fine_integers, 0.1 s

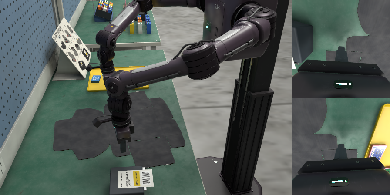R 564 -211 56, 0 1 -100, -1 -100 -1, 0. L 567 226 56, -1 0 -100, -1 -100 0, 0. Base. Camera 674 1089 806, -19 -83 -52, -97 23 -1
56446,-21127,5630,-31317,159,-17,0,56714,22650,5648,-31407,144,90,0,0,0,0

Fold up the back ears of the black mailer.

56344,-21085,5726,-31324,160,-31,0,56575,22680,5717,-31405,141,-4,0,-1,0,-1
